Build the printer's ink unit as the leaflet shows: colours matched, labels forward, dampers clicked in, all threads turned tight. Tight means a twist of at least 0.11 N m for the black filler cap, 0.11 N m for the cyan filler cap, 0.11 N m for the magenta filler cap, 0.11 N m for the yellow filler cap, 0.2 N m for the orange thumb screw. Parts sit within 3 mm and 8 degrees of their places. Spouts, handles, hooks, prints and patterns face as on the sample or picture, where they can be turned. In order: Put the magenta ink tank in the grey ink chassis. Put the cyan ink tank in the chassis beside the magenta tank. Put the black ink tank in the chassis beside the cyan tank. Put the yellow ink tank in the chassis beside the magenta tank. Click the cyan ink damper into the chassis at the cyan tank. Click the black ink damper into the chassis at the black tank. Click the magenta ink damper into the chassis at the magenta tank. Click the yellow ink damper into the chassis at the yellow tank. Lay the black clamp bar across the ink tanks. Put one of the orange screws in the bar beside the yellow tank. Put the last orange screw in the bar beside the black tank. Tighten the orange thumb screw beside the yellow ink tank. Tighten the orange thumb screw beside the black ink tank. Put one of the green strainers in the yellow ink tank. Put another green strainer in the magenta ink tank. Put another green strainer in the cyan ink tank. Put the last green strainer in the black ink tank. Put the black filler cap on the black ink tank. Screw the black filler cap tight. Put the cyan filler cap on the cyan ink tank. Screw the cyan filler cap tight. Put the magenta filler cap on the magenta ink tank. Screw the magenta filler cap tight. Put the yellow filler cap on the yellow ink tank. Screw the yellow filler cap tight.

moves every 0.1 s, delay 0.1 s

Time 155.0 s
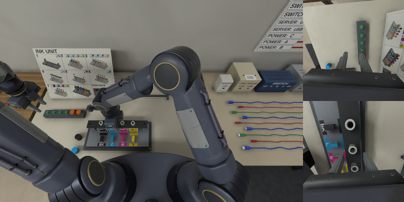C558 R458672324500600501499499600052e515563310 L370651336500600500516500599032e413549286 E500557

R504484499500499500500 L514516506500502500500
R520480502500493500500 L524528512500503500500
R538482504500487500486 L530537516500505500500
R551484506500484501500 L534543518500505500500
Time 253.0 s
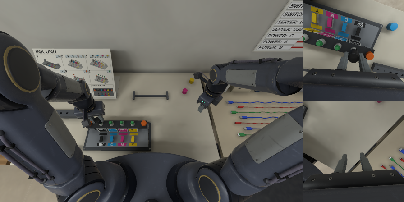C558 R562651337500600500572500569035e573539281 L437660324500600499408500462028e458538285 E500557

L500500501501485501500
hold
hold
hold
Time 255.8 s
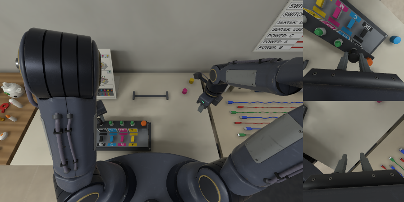C558 R562651337500600500572500569035e572540281 L436665324500600500413500450028e469543292 E500557

L500506499e504504505
L499505499e503503504
L500502499e500500501
L500501499e500499498
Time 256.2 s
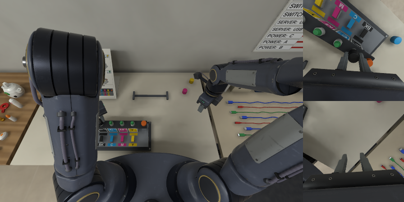C558 R562651337500600500572500569035e572540281 L436666324500600500413500450028e470544294 E500557

hold
hold
hold
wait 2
L500501499500523500505e497499498
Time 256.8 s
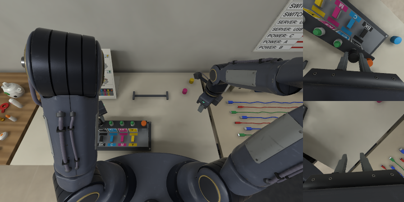C558 R562651337500600500572500569035e572540281 L436666324500600500413500450028e469544293 E500557

L500501499500546500500
L500501499500558499500
L500501499500559499500
L500501498500559500500
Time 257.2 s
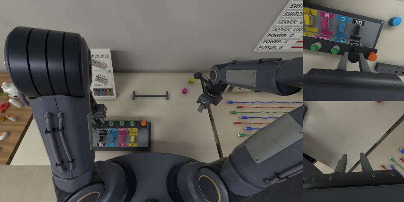C558 R562651337500600500572500569035e572540281 L436666324500600500401500510028e461541291 E500557

L500501498500558500500
L500501498500557499500
L500501498500558499500
L500501498500559500500
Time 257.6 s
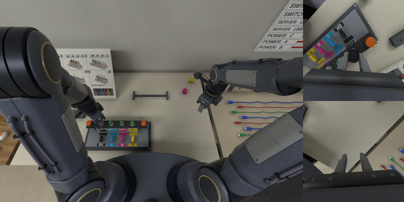C558 R562651337500600500572500569035e572539281 L437666324500600500442500581028e449539288 E500557

L500501498500557500500
L499501498500557500500
L499502498500559500500
L499502498499559500500
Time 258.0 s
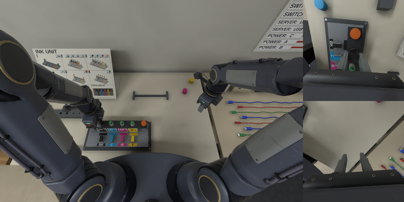C558 R562651337500600500572500569035e572539281 L437666324500600500520500598028e441539286 E500557

L499502498500559500500
L499502499500558500500
L499502499500557500500
L499502499500559500500
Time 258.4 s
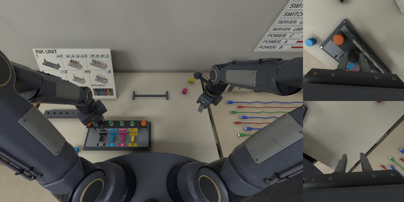C558 R562651337500600500572500569035e572540281 L437666324500600500586500550028e433540285 E500557

L499502499500559500500
L499502499500559500500
L499502499500558500500
L499502500500558500500
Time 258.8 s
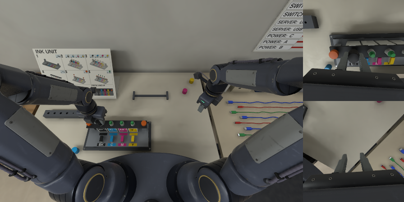C558 R562651337500600500572500569035e572540281 L436666324500600500595500469028e427541284 E500557

L499502500500559500500
L499502500500558500500
L499502500500558500500
L500502500500558500500
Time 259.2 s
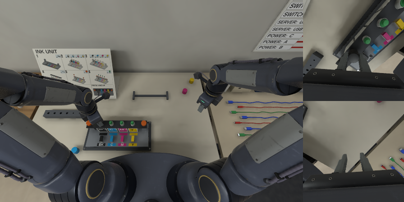C558 R562651337500600500572500569035e572540281 L436666324500600500541499409028e423543284 E500557

L500502500501559500500
L500502500501559500500
L500502500500558500500
L500502499500558500500
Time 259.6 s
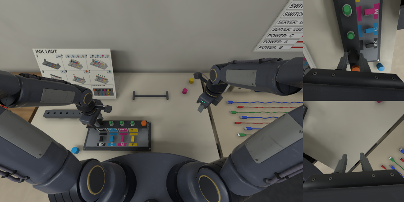C558 R562651337500600500572500569035e572540281 L436666324500600500459500409028e419544283 E500557

L500502499500554500510
L500502499500534500500
L500502499500514500500
hold
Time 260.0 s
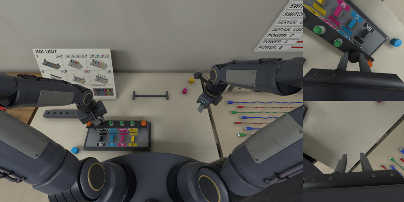C558 R562651337500600500572500569035e572540281 L436666324500600500414500450028e417545283 E500557

hold
hold
L501500499500495500500
L500500499500476500500
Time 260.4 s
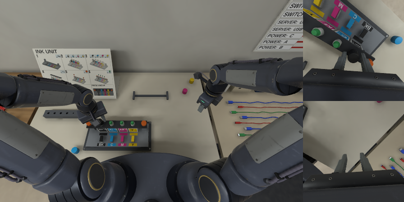C558 R562651337500600500572500569035e573540281 L436667324500600500413500450038e417545283 E500557

L500501499501455500500
L500501499501443500500
L500501499500442500500
L500501499500441500500
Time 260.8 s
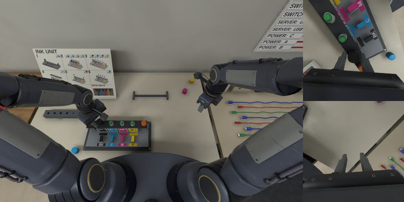C558 R562651337500600500572500569035e573539281 L436667324500600500460500409038e420544283 E500557

L500501499500442500500
L500501498500441500500
L500501498500441500500
L500501499500442500500e513496501
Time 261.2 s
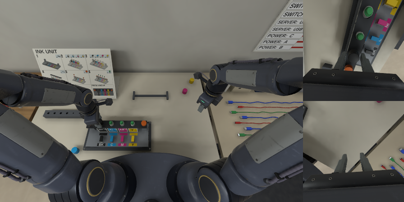C558 R562651337500600500572500569035e573539281 L436667324500600500541500409038e424543284 E500557

L500500499500442500500
L501500499500443500500
L501501498500441500500
L500501498500441500500
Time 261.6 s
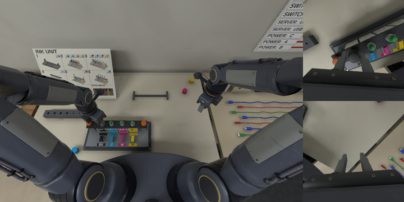C558 R562651337500600500572500569035e573539281 L436667324500600500595500469038e429541285 E500557

L500501499500441500500
L501501499500441500500
L501501500500442500500
L501501499500443500500
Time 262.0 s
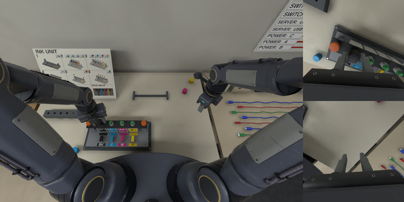C558 R562651337500600500572500569035e573539281 L437667324500600500587500550038e435540286 E500557

L500501499500441500500
L500501499500441500500
L500501500500442500500
L500500500501441500500
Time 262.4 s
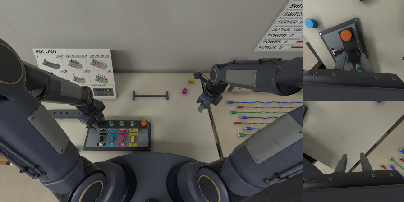C558 R562651337500600500572500569035e573539281 L437667324500600499520501598038e442540288 E500557

L500501499501443500500
L500501499500442500500
L500501500500443500500
L500501500500441500500
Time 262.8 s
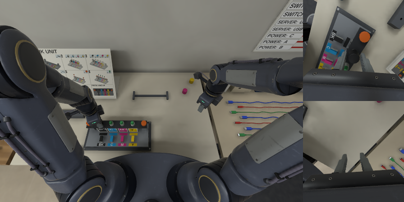C558 R562651337500600500572500569035e572539281 L437667324500600500442500581038e451540289 E500557

L500501499500441500500
L500501499500441500500
L499501500500445500500
L499501500500465500500
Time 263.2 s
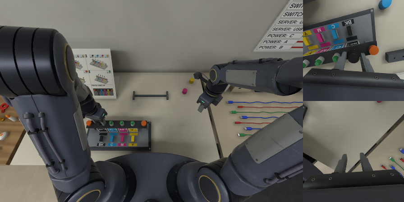C558 R562651337500600500572500569035e572539281 L437667324500600500401500511038e463542292 E500557

hold
hold
hold
L500501499500500500485
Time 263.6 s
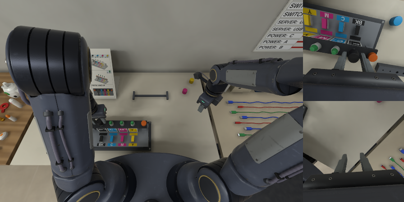C558 R562651337500600500572500569035e572539281 L437667324500600500401500489038e465543293 E500557

hold
hold
hold
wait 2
L500501498500513500500
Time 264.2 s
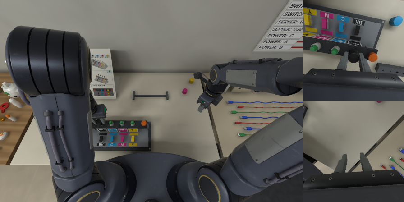C558 R562651337500600500572500569035e572539281 L437667324500600500401500489028e465543293 E500557

L500501498500535500500
L500501498500552500500
L500501498500557500500
L500501498500558500500
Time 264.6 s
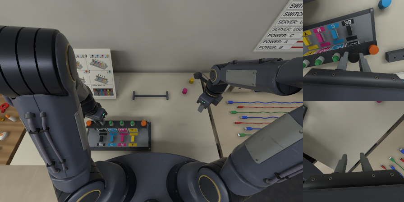C558 R562651337500600500572500569035e572539281 L437667324500600500413500550028e456541291 E500557

L500501498500559500500
L500501498500559500500
L499501498500558500500
L499501498500558500500
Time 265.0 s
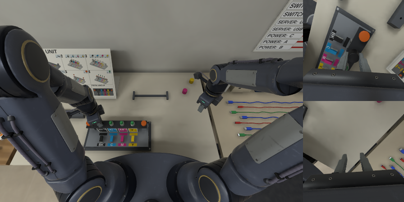C558 R562651337500600500572500569035e572539281 L437667324500600500480500598028e446540288 E500557

L499501498500557500500
L499501498500559500500
L499501499500558500500
L499501499500559500500
